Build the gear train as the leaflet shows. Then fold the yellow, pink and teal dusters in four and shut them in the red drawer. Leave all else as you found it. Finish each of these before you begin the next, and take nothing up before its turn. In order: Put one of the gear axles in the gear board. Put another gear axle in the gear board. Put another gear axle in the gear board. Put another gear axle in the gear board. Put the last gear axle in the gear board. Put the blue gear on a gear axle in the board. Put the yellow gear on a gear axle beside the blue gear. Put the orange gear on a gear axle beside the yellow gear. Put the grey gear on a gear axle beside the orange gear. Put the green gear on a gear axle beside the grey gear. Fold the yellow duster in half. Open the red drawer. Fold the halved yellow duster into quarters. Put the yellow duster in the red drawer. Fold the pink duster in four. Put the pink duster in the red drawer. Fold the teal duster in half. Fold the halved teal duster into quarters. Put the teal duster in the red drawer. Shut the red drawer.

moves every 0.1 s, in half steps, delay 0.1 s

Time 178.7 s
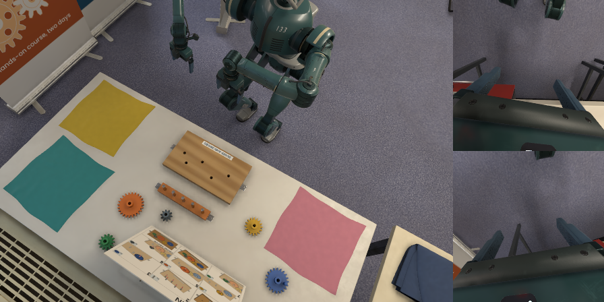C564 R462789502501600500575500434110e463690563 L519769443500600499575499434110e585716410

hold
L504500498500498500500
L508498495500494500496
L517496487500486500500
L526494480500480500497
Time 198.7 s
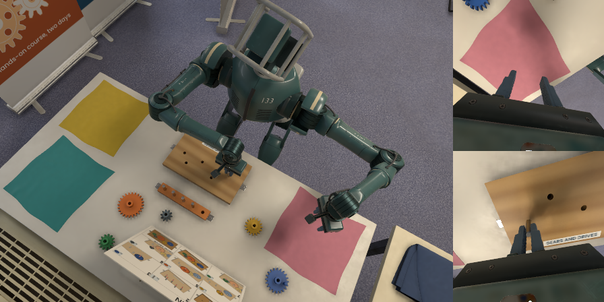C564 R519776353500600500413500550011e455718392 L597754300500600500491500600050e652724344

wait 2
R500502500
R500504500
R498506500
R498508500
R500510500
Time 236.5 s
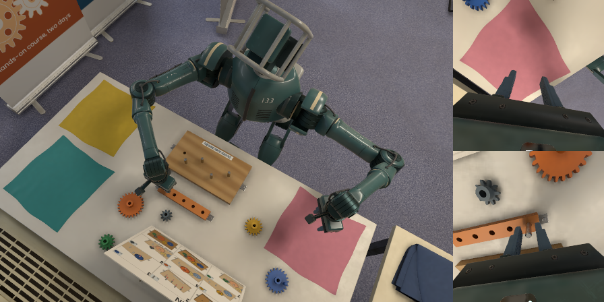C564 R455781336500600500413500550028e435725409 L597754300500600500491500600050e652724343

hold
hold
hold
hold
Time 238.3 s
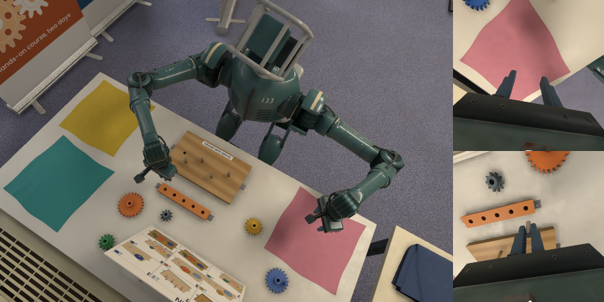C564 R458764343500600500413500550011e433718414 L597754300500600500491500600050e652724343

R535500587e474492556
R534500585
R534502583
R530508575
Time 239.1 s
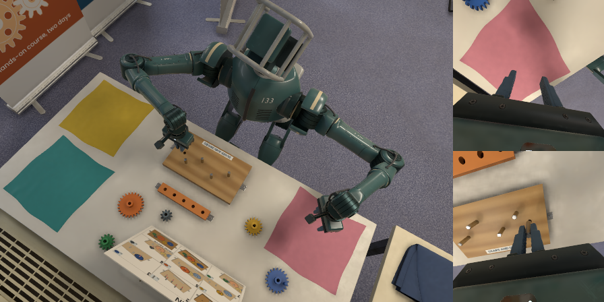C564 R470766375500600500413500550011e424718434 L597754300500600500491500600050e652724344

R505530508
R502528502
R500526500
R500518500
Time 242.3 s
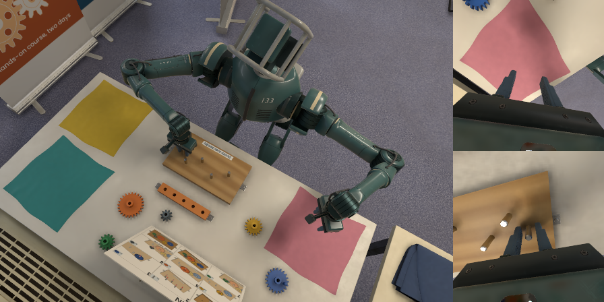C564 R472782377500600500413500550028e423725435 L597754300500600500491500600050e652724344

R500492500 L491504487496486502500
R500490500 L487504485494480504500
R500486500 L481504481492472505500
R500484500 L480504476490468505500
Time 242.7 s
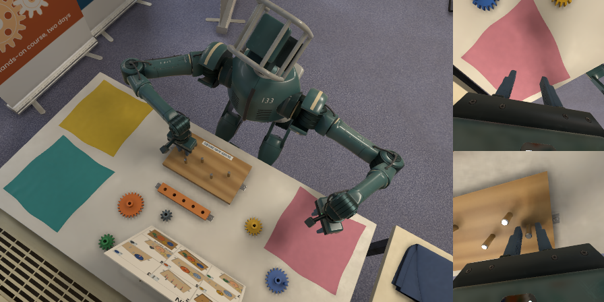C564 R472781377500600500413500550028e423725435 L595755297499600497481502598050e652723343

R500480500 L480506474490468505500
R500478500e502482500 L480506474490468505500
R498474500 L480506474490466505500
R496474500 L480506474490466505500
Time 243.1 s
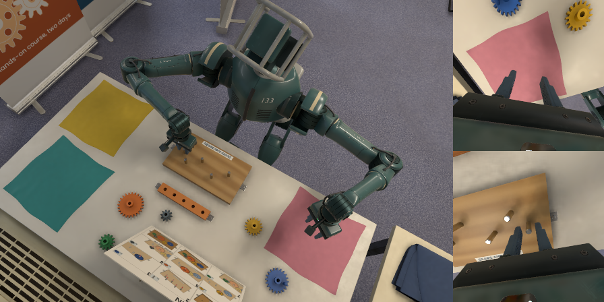C564 R472777377500600500413500550028e423722435 L591756292497599489459509591050e650723341

R492474497 L480506474490468505500
R489472493 L480504474490468505500
R483472491 L480504474490466505500
R479476488 L480504474490466505500
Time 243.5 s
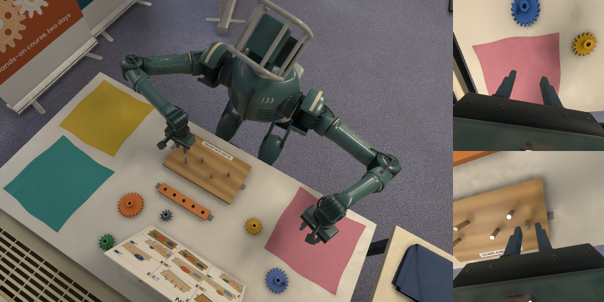C564 R470771376500600500413500550028e423720435 L587757287497598481438513577050e647722339

R473480484498500500500 L482506475490468505500
R470482478496500502500 L482506475492468505500
R464484473494500504500 L482506475492466505500
R462488471494500506503 L480504474490466505500
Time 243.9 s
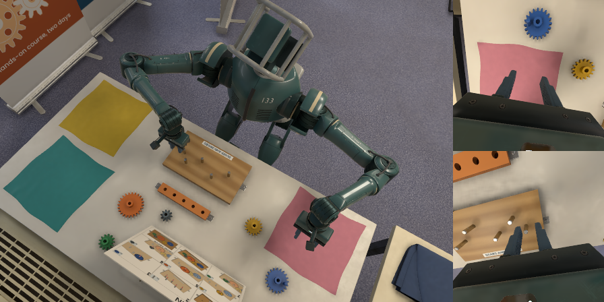C564 R465767373500600498413500550028e423719436 L583758281499596473421516559050e644722336

R460494467492500505500 L482506477490468505500e483492489
R463498463489500507500 L482506477490468505500e481488488
R463500461489500507500 L482504475490466505500
R463502461487500507503 L482504475490466505500
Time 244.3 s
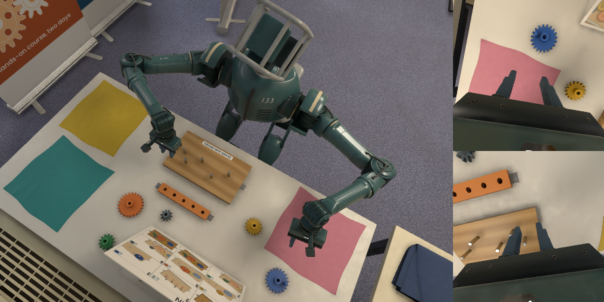C564 R457765366496600492413500550031e423719436 L579759276503594466408516536050e640720333

R461504461487500507500 L482506475490468505500
R461504461487500507500 L482504477490468505500
R461502461487500507500 L482504477490468505500
R461502459487500507504 L484506477490466505500
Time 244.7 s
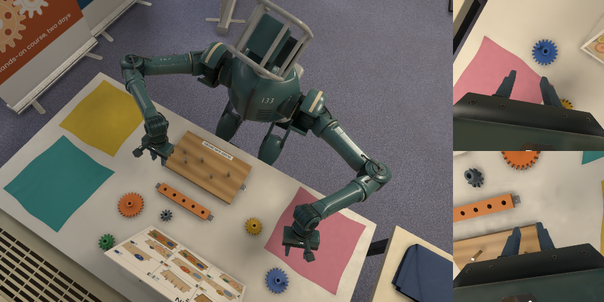C564 R449766357491598484413500550034e423720435 L575760271509591461402514512050e634719330

R463502459487500507500 L482506477490466505500
R463502461487500509500e503498492 L482504477490466505500
R463502461487500509500e503498492 L484504477490468505500
R461500461487500507503e503500490 L484506477490468505500
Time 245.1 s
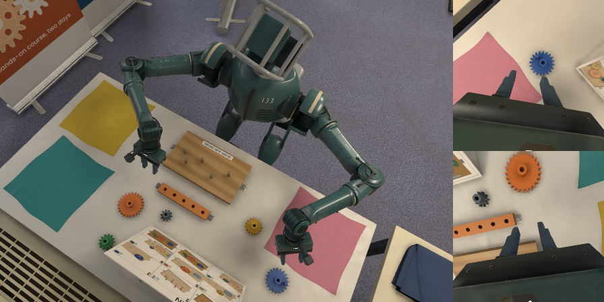C564 R441766349486596475413500550038e424720433 L571761266516589457402511486050e628719327

R461502461487500507500 L484506477490466505500
R461502461487502507500 L482506477492466505500
R463502461487500507500 L484508477492468505500
R463502459487500507503 L486510479492472503500
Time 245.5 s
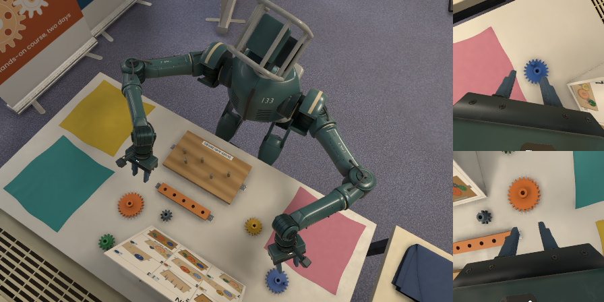C564 R433766340481593467413500550041e424721431 L568762261523586455408505462050e620719323

R463502461487500507500 L488516479492476503500
R465502463487500507500 L492522479494478502497
R468500467489500507500 L496532480498482502500
R472500472490500505500 L498534480498488502500
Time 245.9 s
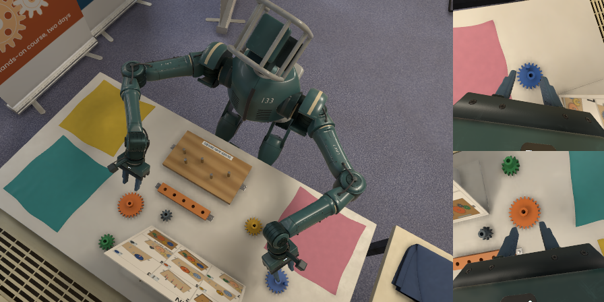C564 R425767332477588459413500550044e425723429 L566766256530584455416501445047e612720321

R478502478492500505500 L499536482500492500500
R483502483494500504503 L499528486500492500500
R489500487 L499522492500494500500
R493498491498500502500 L498512494
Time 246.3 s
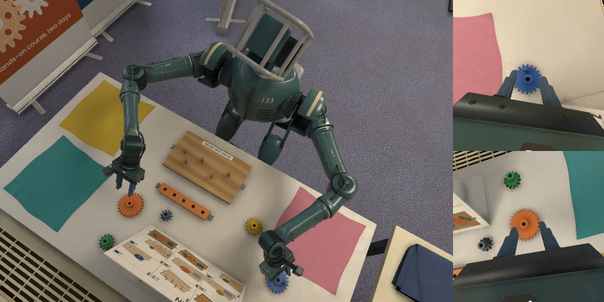C564 R420767327474585454413500550044e425724427 L565773252533584458421500439047e607723320

L500506498
hold
hold
hold
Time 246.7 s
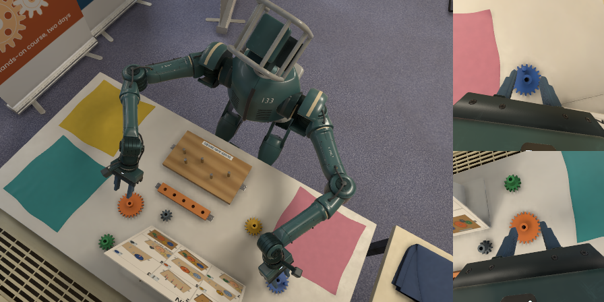C564 R420767326473584453413500550047e426724426 L565774252534584458422500438047e607724320

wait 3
L500506498
L500512498
L500520498
L498524500500498500497
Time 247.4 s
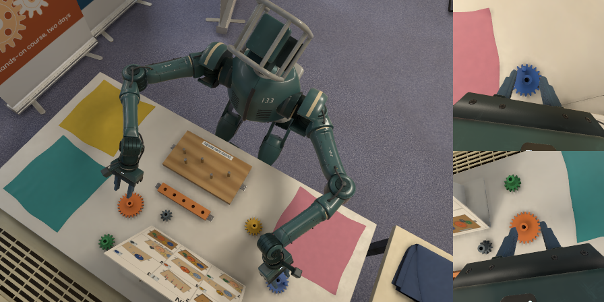C564 R420767326473584453413500550047e426724427 L565776252534584458422500438047e606725320

L498528500
L498530500500500500500
L500528500
L500526500
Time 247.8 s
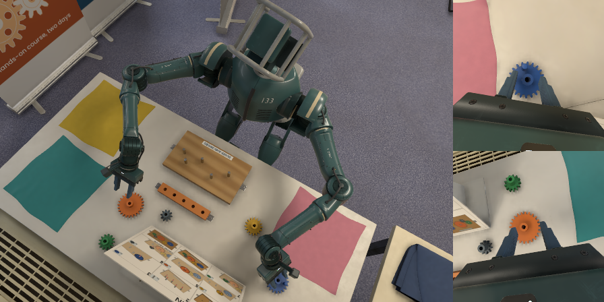C564 R420767326473584453413500550047e426724427 L565782251534584458422500437044e606727319

L500520500
L500512500500500500497
L500504500
L500502500
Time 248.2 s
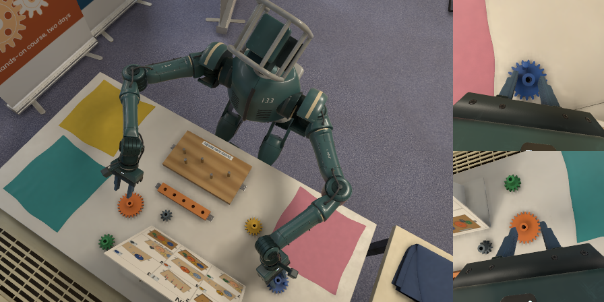C564 R420767326473584453413500550047e426724427 L565785251534584458422500437041e606729319

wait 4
L500500500500500500460
hold
hold
hold
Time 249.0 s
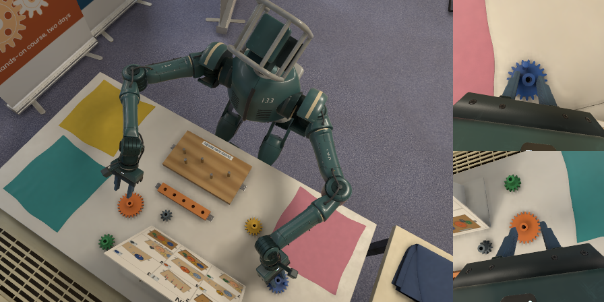C564 R420767326473584453413500550047e426724427 L565786251534584458422500437030e605729319

hold
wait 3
L500494500
L500488500
L500478500
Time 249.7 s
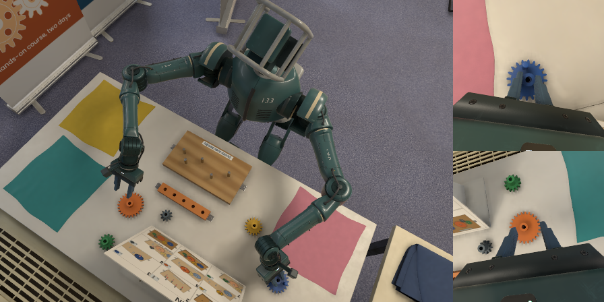C564 R420767326473584453413500550047e426724427 L565785251534584458422500437024e606729319

L500468502e504480502
L497458508500504500500e508474503
L495454518500508500500
L491452533500516500500
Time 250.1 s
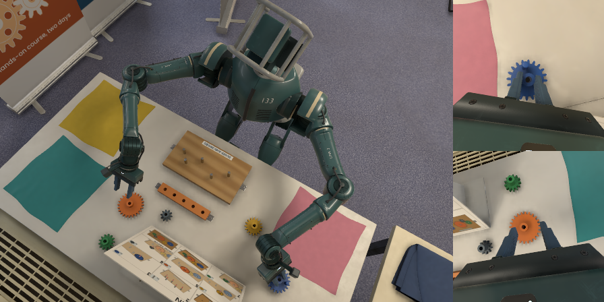C564 R420767326473584453413500550047e426724427 L565779252534584458421500438024e606725320

L486450547500522500500
L481450561500530500500
L476456570500534500500
L474466576500534498500
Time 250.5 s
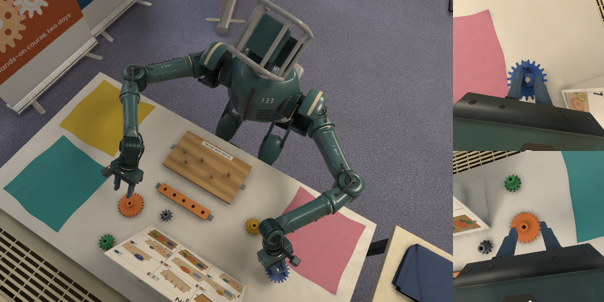C564 R420767326473584453413500550047e426724427 L562769261526584453413500451024e614721322

L470474578500534498500
L466486578500536500500
L464494575502536500500
L462498577502538500500
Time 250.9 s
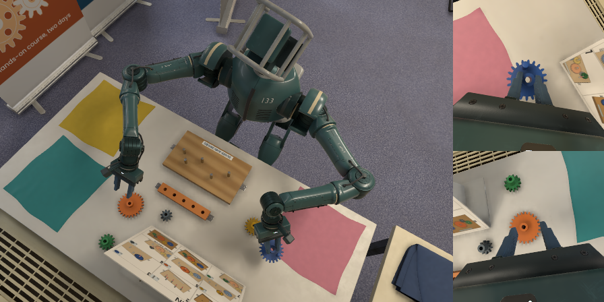C564 R420767326473584453413500550047e426724427 L555763277514584447403500475024e621719324

L462500579500538500500e508492505
L462502579500536500500
L462502577500536500500
L462500577502536500500
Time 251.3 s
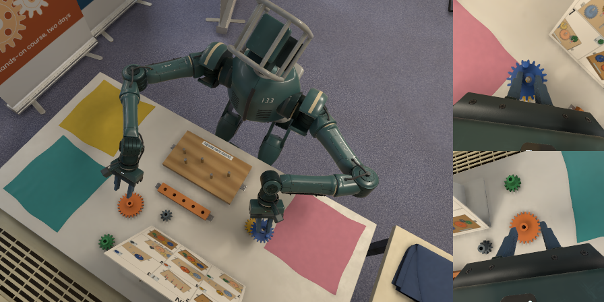C564 R420767326473584453413500550047e426724427 L547763294499584446400500501024e623718325

L462500579502536500500
L462500579500536500500
L462502579500536500500e480488496
L462500579500538500500
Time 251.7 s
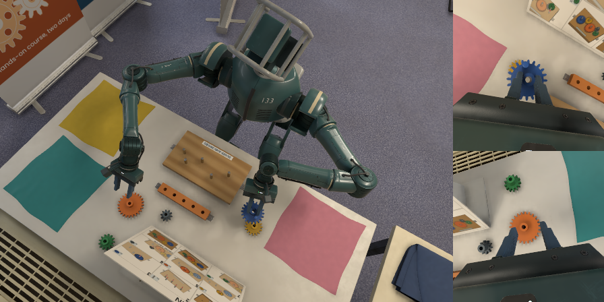C564 R420767326473584453413500550047e426724427 L539763310485584448404500527024e621718324

L464500579500538500500
L464500581500536500500
L462500581500536500500
L462502577502536500500
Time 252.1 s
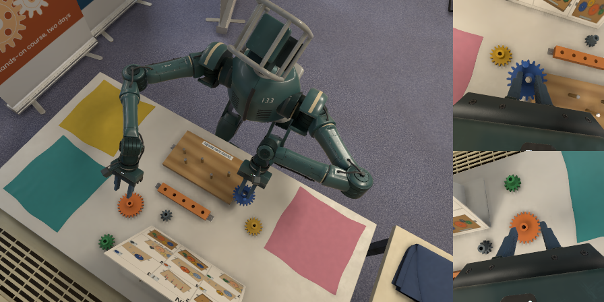C564 R420767326473584453413500550047e426724426 L531763327472584453415500552024e615715323

L466504574502534500500
L471506564500528500500e462490495
L474508552500522500500
L477512540500516500500
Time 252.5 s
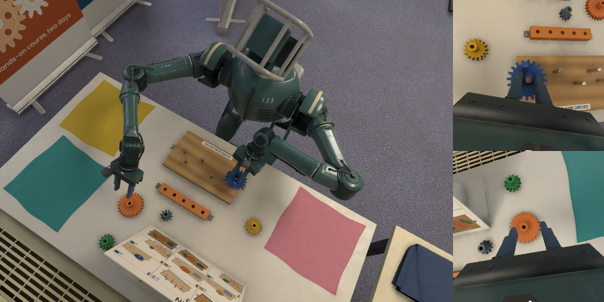C564 R420767326473584453413500550047e426724426 L524764342462584462430500571024e607714321

L482516531500514500500
L484516525500510500500
L486514521500508500500
L491510513500506500500
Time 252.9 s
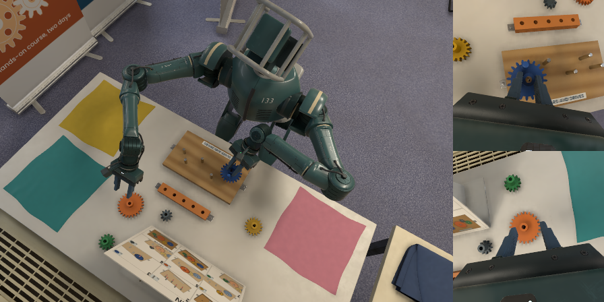C564 R420767326473584453413500550047e426724426 L519767349458584466437500578024e600715321

L495506508
L498504504
hold
hold
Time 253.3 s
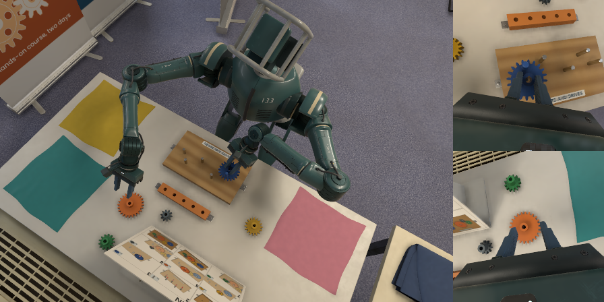C564 R420767326473584453413500550047e426724426 L518769352457584467440500580024e597715320

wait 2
L500502498
L500504496
L500506496
L500508498
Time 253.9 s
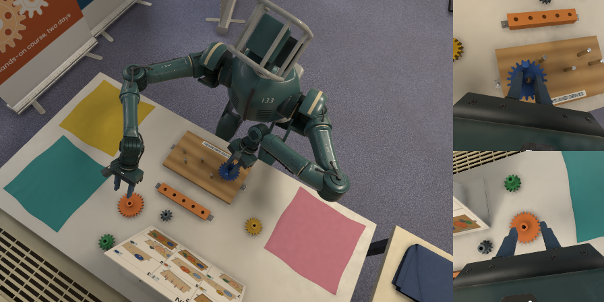C564 R420767326473584453413500550047e426724427 L518769351457584467440500580024e598716320

L500510500
L502510500
L500508500
L500508500
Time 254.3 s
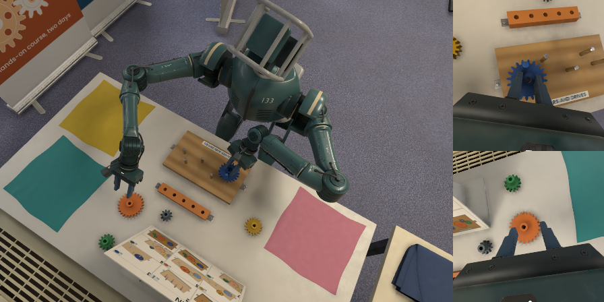C564 R420767326473584453413500550047e426724427 L518771351457584467440500580024e598717320

L500508500
L500506500
L500504500
hold
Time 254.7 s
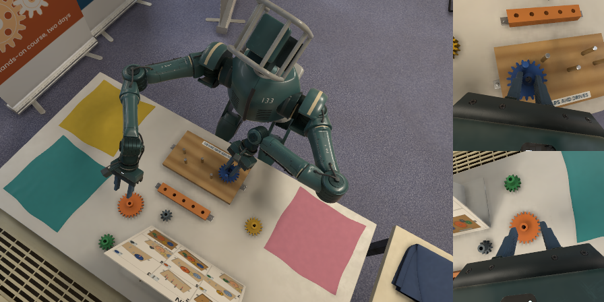C564 R420767326473584453413500550047e426724427 L518773351457584467440500580024e597718320

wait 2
L500502500
L500506500
L500512500
L500516500
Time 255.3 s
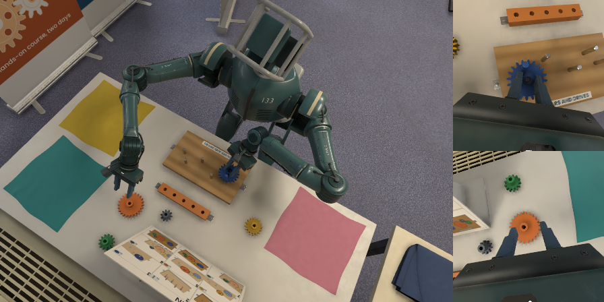C564 R420767326473584453413500550047e426724427 L518774351457584467440500580024e597719320

L500516500
L500516502e498504498
L500516502e498506498
L500516500e500504498
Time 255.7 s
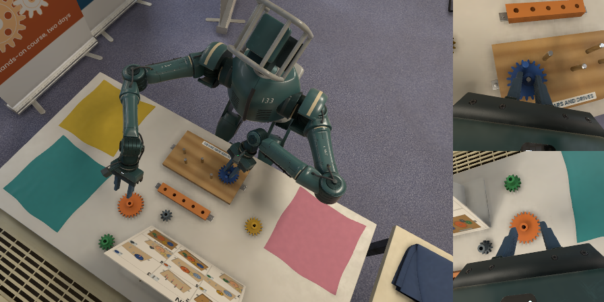C564 R420767326473584453413500550047e426724427 L518777351457584467440500580024e597721319

L500514500e500510498
L500510500e498506500
L500508500
L500508500
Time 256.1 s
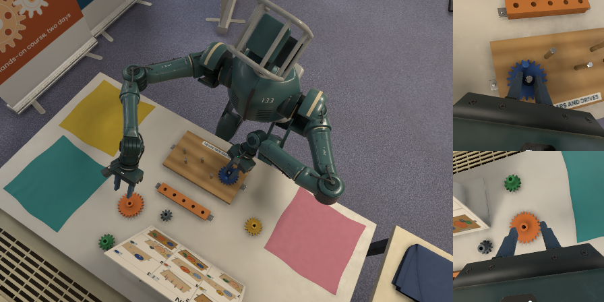C564 R420767326473584453413500550047e426724427 L518780351457584467440500580024e596722319

L500510500
L500512500
hold
hold
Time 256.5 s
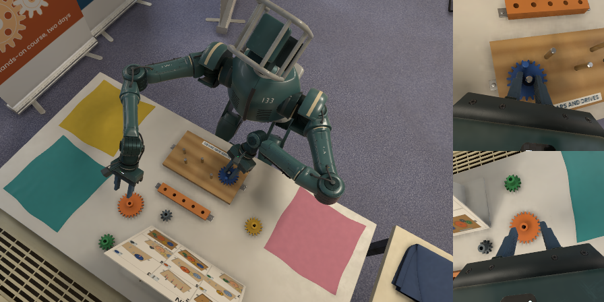C564 R420767326473584453413500550047e426724427 L518780351456584467439500580024e596722319

L500510500
L500506500
L500504500
L500502500
L500500500
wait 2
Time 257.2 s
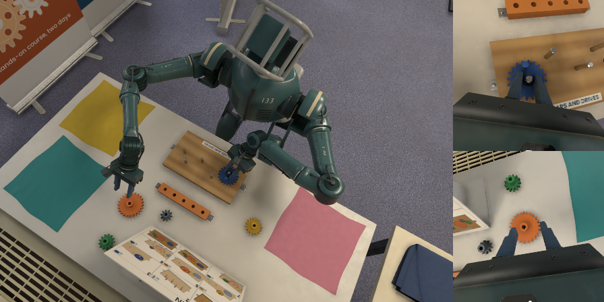C564 R420767326473584453413500550047e426724427 L518780351457584467440500580024e596722319

L500502500500500500518
hold
hold
hold
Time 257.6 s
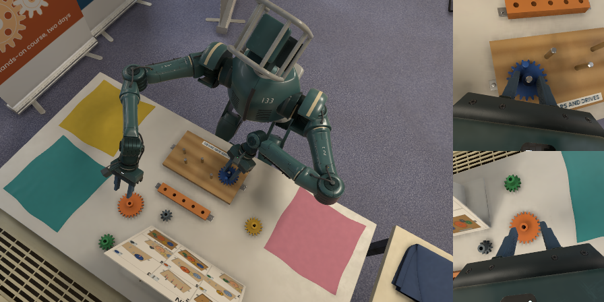C564 R420767326473584453413500550047e426724427 L518780351457584467440500580040e596722319

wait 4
L500494500
L500488500
L500480500
L500474500
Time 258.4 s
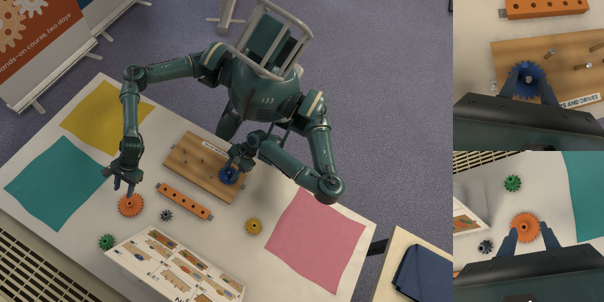C564 R420767326473584453413500550047e426724427 L518779351457584467440500580042e597722319

L500466500
L500462498
L505462490
L510468479
